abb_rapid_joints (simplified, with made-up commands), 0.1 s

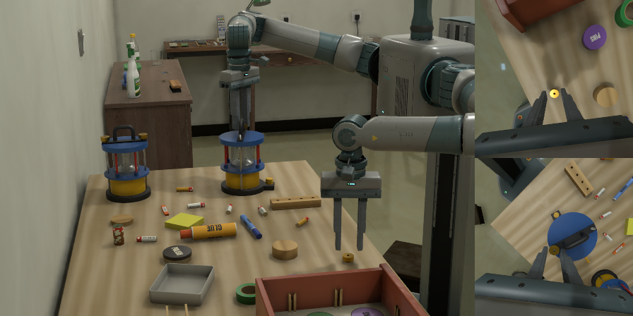R joints 108 38 -96 111 -75 90 -49, 549 -167 185, 0 0 -100, 85 52 0, 32. L joints 91 76 -95 116 88 -86 -71, 486 453 47, 0 0 -100, 93 -37 0, 36. Torso joints 616. Base. Camera 1108 1728 688, -26 -92 -30, -96 28 -3
T_ROB_R: MoveAbsJ [107.8,38.1,-95.8,110.9,-75.3,89.9,-49.5], v10, fine, tool0;
T_ROB_R: g_MoveTo 32.1;
T_ROB_L: MoveAbsJ [91.2,75.8,-95.2,116.4,88.5,-86.0,-70.8], v10, fine, tool0;
T_ROB_L: g_MoveTo 36.5;
Set_torso [616.4];
Set_base [0.0,0.0,0.0];

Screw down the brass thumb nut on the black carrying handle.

T_ROB_R: MoveAbsJ [107.9,38.1,-95.9,111.0,-75.2,90.0,-43.9], v10, fine, tool0;
T_ROB_R: g_MoveTo 21.1;
